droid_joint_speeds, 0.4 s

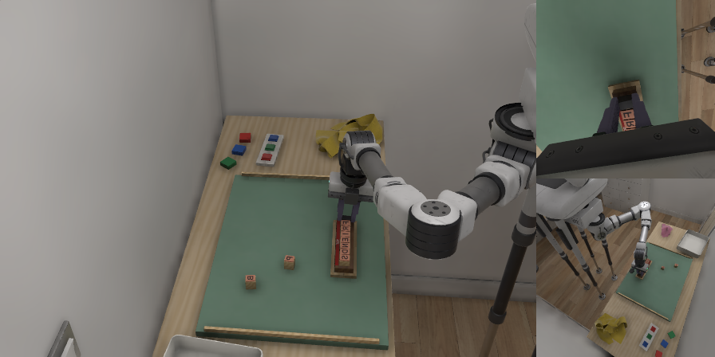R joints -59 98 95 134 92 79 15, 601 -48 914, 9 -1 -100, -100 1 -9, 23. Torso joints 663. Base. Camera 633 1140 1980, 11 -77 -62, -99 -11 -4

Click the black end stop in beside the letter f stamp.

[0.06, -0.03, 0.03, -0.15, -0.17, 0.06, 0.12, 1.00, 0.000, 0.000, 0.000, 0.000]
